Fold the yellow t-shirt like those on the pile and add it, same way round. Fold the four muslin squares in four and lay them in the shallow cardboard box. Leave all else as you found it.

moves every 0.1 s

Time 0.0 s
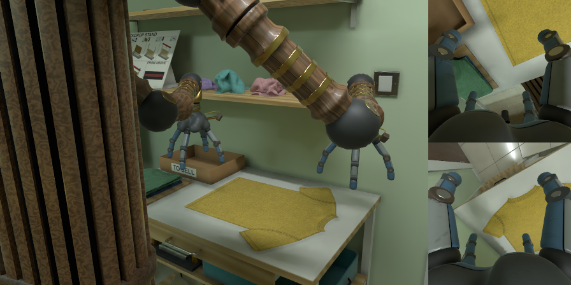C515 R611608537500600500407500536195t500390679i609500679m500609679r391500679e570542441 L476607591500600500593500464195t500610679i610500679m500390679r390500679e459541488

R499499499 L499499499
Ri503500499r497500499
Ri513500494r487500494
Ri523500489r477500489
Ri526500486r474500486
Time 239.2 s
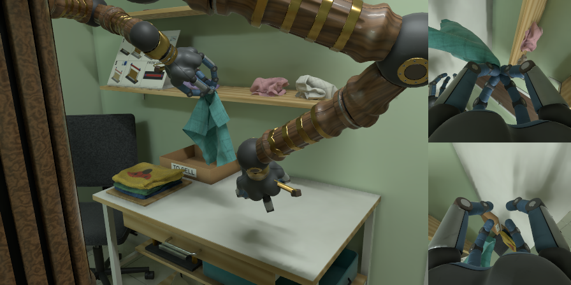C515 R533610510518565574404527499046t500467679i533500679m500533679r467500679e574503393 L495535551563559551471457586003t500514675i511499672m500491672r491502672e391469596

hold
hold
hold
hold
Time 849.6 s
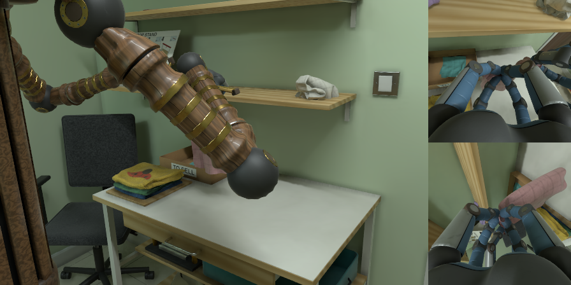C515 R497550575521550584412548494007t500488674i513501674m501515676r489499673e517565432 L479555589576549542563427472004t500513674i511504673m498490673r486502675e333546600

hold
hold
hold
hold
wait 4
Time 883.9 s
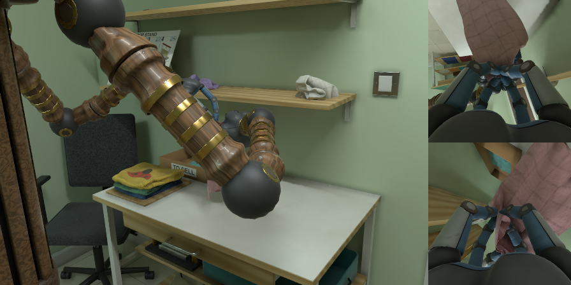C515 R506581572464536586407488466009t500484673i510500671m501513671r487498672e513564409 L495566562568572489488526596004t500513674i511504673m497489673r487502675e357566582

Rt500511494i484500490m499483490r517502489
Rt500511493i483500489m498483489r518502488
Rt500512493m498482489
Ri482500489
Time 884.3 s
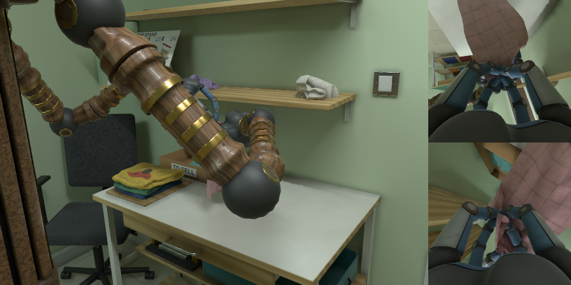C515 R506581572464536586407488466007t500485673i510500671m501512671r489497671e513564409 L495566562568572489488526596004t500513674i511504673m497489673r487502675e357566582

Rr518503488
Rm499481488r519503488
Rt500513493i482500488
Rt500513492
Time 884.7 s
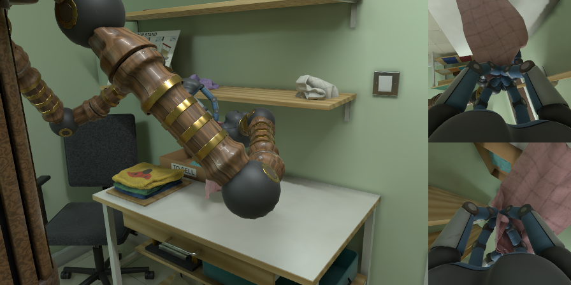C515 R506581572464536586407488466007t500485674i510500672m501512672r489497672e513564409 L495566562568572489488526596004t500513674i511504673m497489673r487502675e357566582

Ri481500487r520503487
Rt500513492m499480487
hold
Ri480499487r520503486
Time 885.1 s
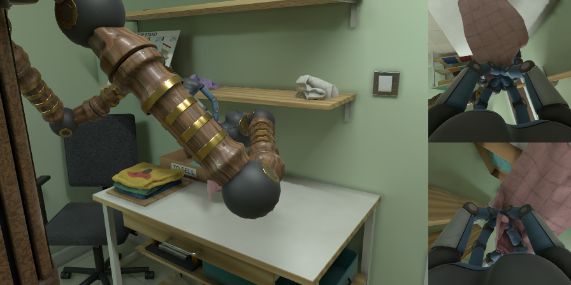C515 R506581572464536586407488466006t500485674i510501672m502512672r489497673e513564409 L495566562568572489488526596004t500513674i511504673m497489673r487502675e357566582

Rt500514492
Rm498479486
Rt500514491r521503486
Rt500514491i479499486
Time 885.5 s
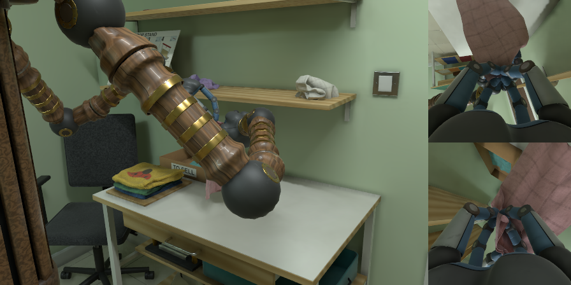C515 R506581572464536586407488466006t500486675i510501672m501512673r489497673e513564409 L495566562568572489488526596004t500513674i511504673m497489673r487502675e357566582

hold
hold
hold
Rm499478485
hold
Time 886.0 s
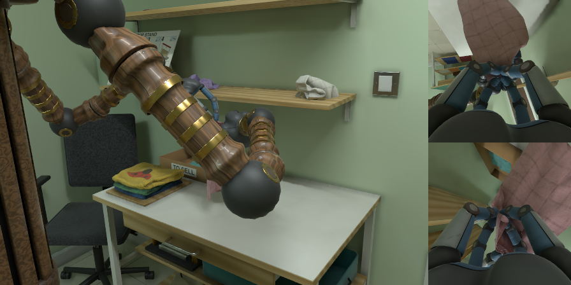C515 R506581572464536586407488466006t500485675i510501673m501512673r489497673e513564409 L495566562568572489488526596004t500513674i511504673m497489673r487502675e357566582

hold
hold
hold
R499498499500501499500 L497498500502502499500
R499496499 L497498501504503499500
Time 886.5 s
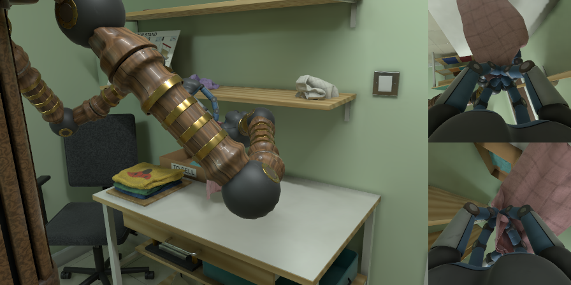C515 R506581572465536586407489466006t500485675i510500673m502512673r489497673e513564409 L494565562568572489489525596004t500513674i511504673m497489673r487502675e357566582

R499494499500502498500 L496497502506504499500
R500493499500503497500 L495497503507506499500
R500493499499503497500 L495497503508506499500
R500493499499502497500 L496497503508506498500
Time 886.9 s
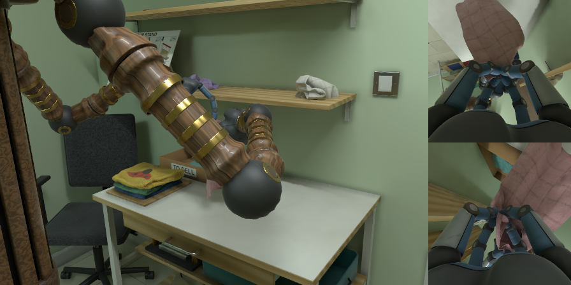C515 R506579572469538587405492470006t500485675i510500673m502512673r489497673e514563407 L493565563568573491497514599004t500513674i511504673m498489673r487501675e355564585

R500493499499502497500 L496496503508506498500
R500492498500503497500 L496496504509506499500
R500493498500503497500 L496497503509506499500
R499494499499503497500 L496497503508506499500
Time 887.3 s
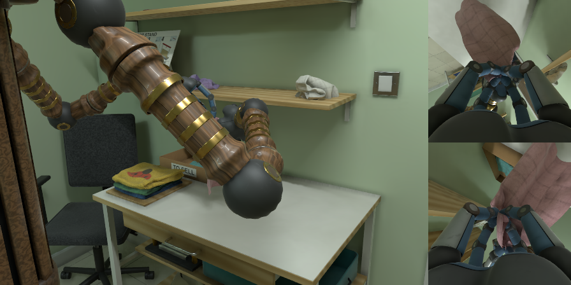C515 R507576571474540588404496474006t500485675i510500673m502512673r489497673e514563406 L492564565569572495507501600004t500513674i511504673m498489673r487501675e353561588

R499493499499503497500 L496497503508506498500
R499493499499502497500 L496497503508506498500t500486491
R499493499499502497500 L496497503509506499500
R499493499500503497500 L496497504509506499500
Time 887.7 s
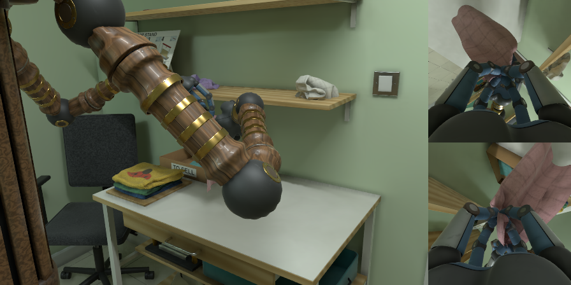C515 R508573571480542588403500477006t500485675i510500673m502512673r489497673e513563406 L491562566570572498516487598004t500513674i511504673m498489673r487501675e351558591

R499494499500503497500 L496497503508506499500
R499494499499502497500 L496497503508506499500
R499493499499502497500 L496497503509506498500
R499493499499503497500 L496497503509506498500
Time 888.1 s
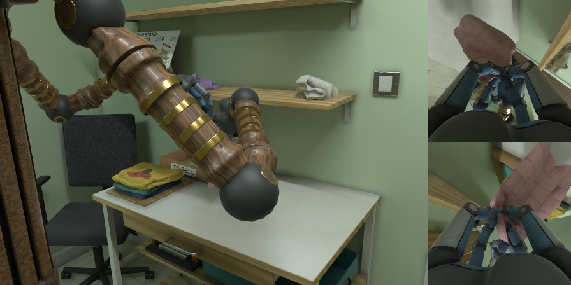C515 R508571571485544589402504481006t500485675i510500673m502512673r489497673e512564407 L490562568571571500525474593004t500513674i511504673m498489673r487501675e349555594

R499494499499503497500 L496498503508506499500
R499493499500503497500 L497498503508506499500
R499494499500503497500 L497497503508506498500
R499494499499503497500 L497497503508506498500
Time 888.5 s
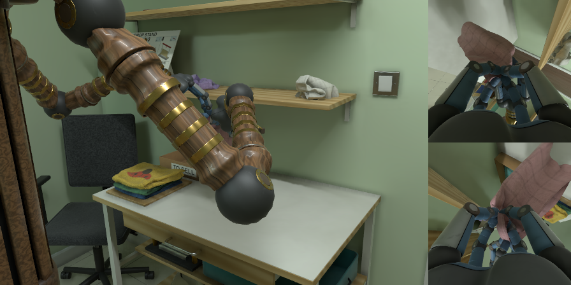C515 R509569570491545589401508486006t500485675i510500673m502512673r489497673e510566408 L489561570572569502533462586004t500513674i511504673m498489673r487501675e346552597

R499493499499502496500 L496497503509506499500i478496485
R499493499499502497500 L497497503509506499500
R498494499500503497500 L497498503508506499500
R498494500500503497500r521503485 L497498503508506499500
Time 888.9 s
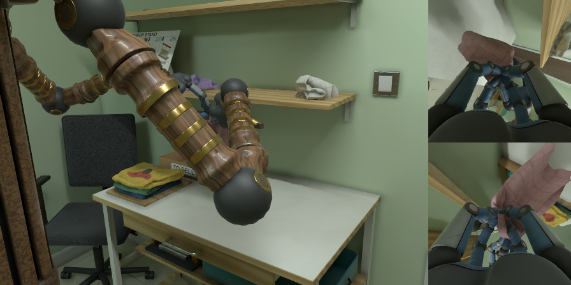C515 R509566570497546589401513490006t500486675i510501673m502512673r489497673e509568409 L489560571574568505540451577004t500513674i511503673m497489673r487501675e344548600

R498494500499502497500 L497497503509506499500t500485491
R499494499499501497500 L497497503509505500500
R499494499500501497500 L497498503510504501500
R499494499499501497500 L498498502510503501500m502523484
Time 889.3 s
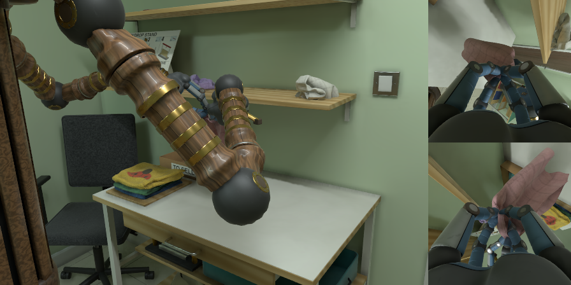C515 R509564570501547588402518492006t500486675i510501673m502512673r489497673e509568411 L488559573574567508546441566004t500512674i511503673m498488674r487500675e343543603

R498494499499501496500 L498497502510503501500r525500482e503493504
R498494499500500496500 L498498502510503501500m502524483
R498494499500500497500 L498498502510504501500
R498494499499501497500t500515491 L498498502510504501500
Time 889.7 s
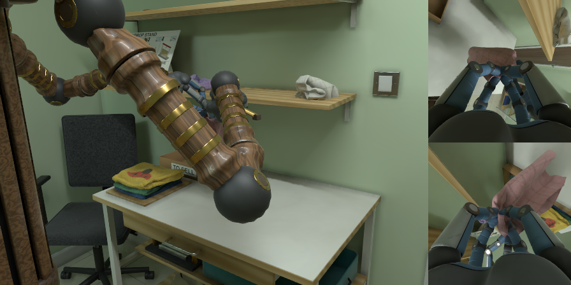C515 R509562570504548588403523492006t500486675i510501673m502512673r489497673e510568412 L488559574573566515551432553004t500512675i511503673m498488674r488500675e344539605

R498494500499501497500 L498497503510503501500
R498494499499500497500 L497498503509503501500
R498494499499500497500i478499485r522503485 L498498503510504501500
R498494499500501497500 L498498503510504501500
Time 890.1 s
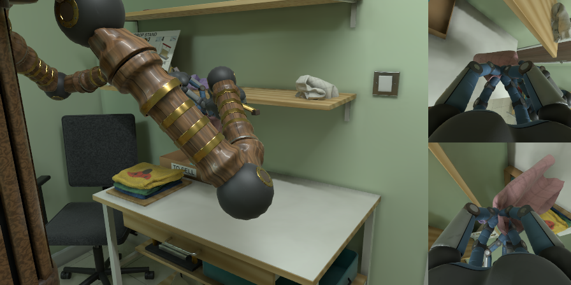C515 R508559570507549587404527493006t500486675i510501673m501512673r490497673e511567414 L487558576573565521555426539004t500512675i511503673m498488674r488500675e345535607

R498494499500501497500t500515490m499477485 L498498503510503501500
R497494499499500497500 L498498502510503501500
R498494498499500496500 L498498503510503501500
R498494498499501497500 L498498503510503501500
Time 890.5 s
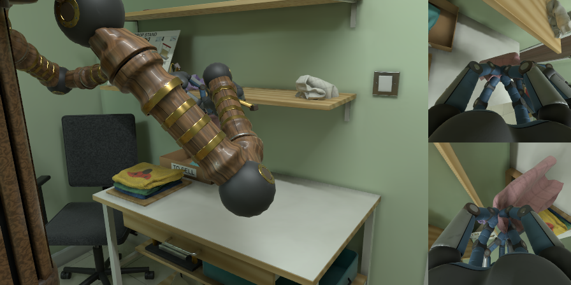C515 R508557570511549586406532493006t500486675i510501673m501512674r490497673e512566415 L487557578573563527558422525004t500512675i511503673m498488674r488500675e346530610

R497493499500501497500 L498499502510504501500
R497493499500501497500 L498498503510504501500
R497494499499500497500 L498498503510503501500
R498494498499500497500m498476483 L498499503510503501500
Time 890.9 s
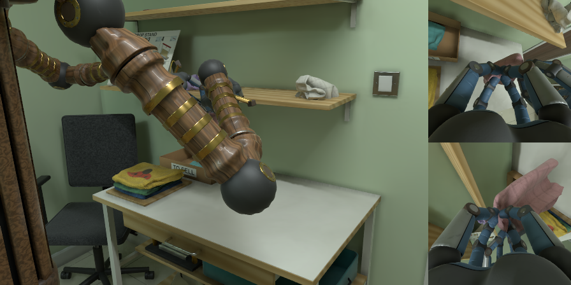C515 R507555570514550586407536494006t500486675i510501673m502512674r490497673e513566417 L487556579574559532560420509004t500512675i511503673m498488674r488500675e347525612

R498495498499501497500 L499499503510503502500
R497494499500501496500 L498499503510503502500
R497494498500500496500 L498499504510503501500t500485490
R497494498499500497500 L498499504510503501500i478497484
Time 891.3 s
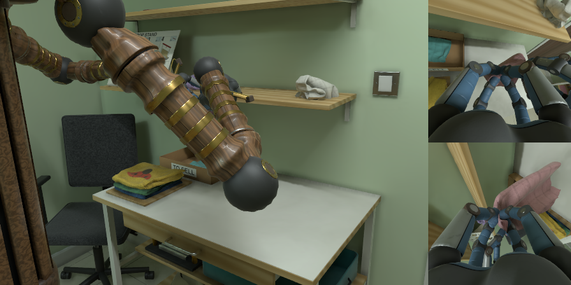C515 R506553570517549585409541495006t500486675i510501673m501512674r490497673e514565419 L487556581575556537562422494004t500512675i511503673m498488674r488500675e349521614

R497494498499501497500 L498499504510503501500
R497494498499501497500 L499499504510503501500
R497494499500500497500 L499500503509503501500e501495502
R498495498500500498500 L499500504507503501500
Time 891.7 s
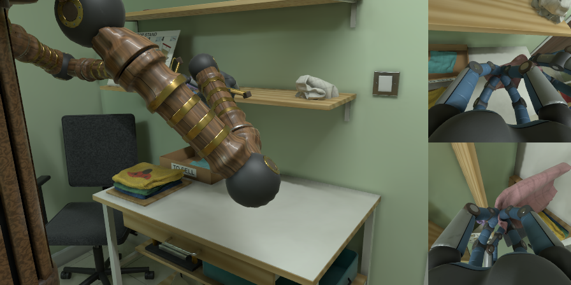C515 R505551570520549584411546495006t500487675i510501673m501512674r490497673e516565422 L487555582576551540562424479004t500512675i511503673m498488674r488500675e350517615

R498496498499500498500 L498500503505502501500
R498496498 L498500502504501501500
L498501502503500501500
hold
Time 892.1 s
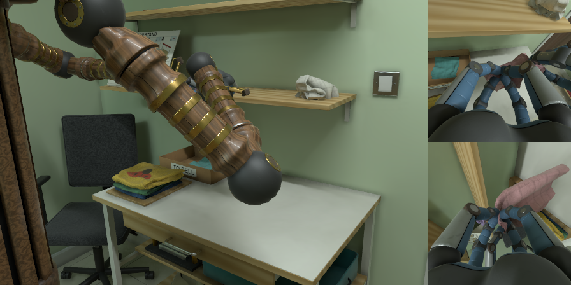C515 R505550570522550584412547495006t500487675i510501673m501513674r490497674e517564423 L487555583577549541562427473004t500512675i511503673m498488674r488500675e350515615

R500498498
Rr522503484
hold
hold
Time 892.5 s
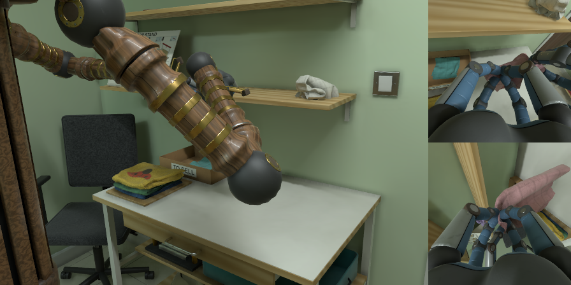C515 R505550570522550584412547495006t500487675i510501673m501513674r490497674e517564423 L487555583577549542562427472004t500512675i511503673m498488674r488500675e350515615

hold
hold
hold
hold
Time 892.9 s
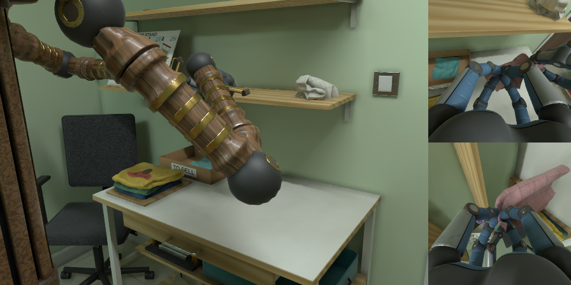C515 R505550570522550584412547495006t500487675i510501673m501513674r490497674e517564423 L487555583577549542562427472004t500512675i511503673m498488674r488500675e350515615

hold
hold
hold
hold
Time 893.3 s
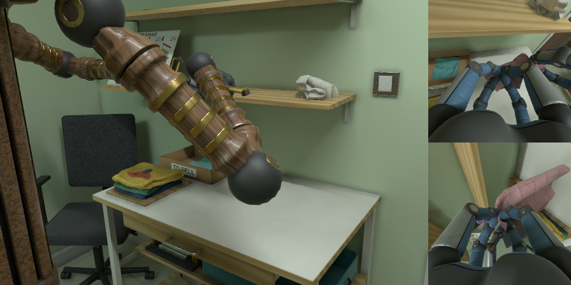C515 R505550570522550584412547495006t500487675i510501673m501513674r490497674e517564423 L487555583577549542562427472004t500512675i511503673m498488674r488500675e350515615

hold
hold
R498498499 L497499502
R497498501 L495498504
R495498502 L493498506
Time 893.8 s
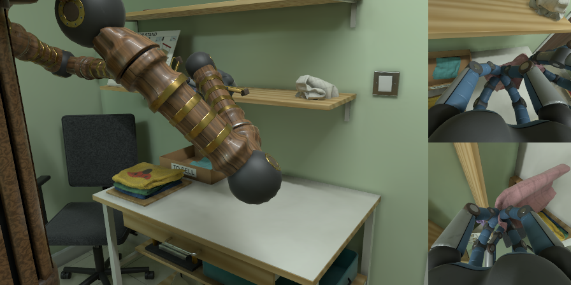C515 R504550571522550584412547495006t500487675i510501673m501513674r490497674e517564424 L486554584576549542562427472004t500512675i511503673m498488674r488500675e349515615

R493498504 L491497508
R492498505 L490496508500499501500
R492498505 L490496508
R492499504m499476483 L491496508
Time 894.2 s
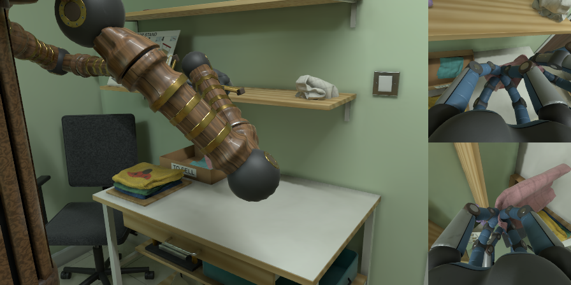C515 R501550573522550584412547495006t500487675i510501673m501512674r490497674e517565428 L483553587576550542563427473004t500512675i510503673m498488674r488500675e345512616

R492499504 L491496508500499500500
R492498505 L491496508
R492498505 L491496508
R493499504 L492496507500499501500
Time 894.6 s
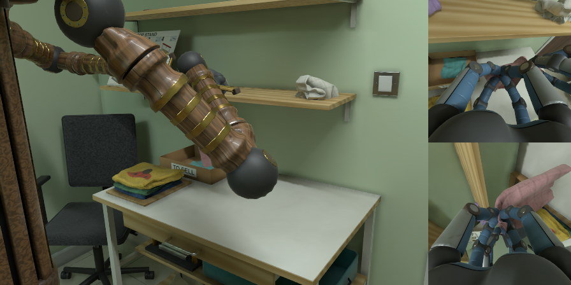C515 R497550576521550584412547494006t500487675i510501673m501512674r490497674e516565432 L479551590576550542563427473004t500512675i510503673m498488674r488500675e340510617

R494499503 L493496506
R496499502 L495497504
R497499501 L496498502
hold
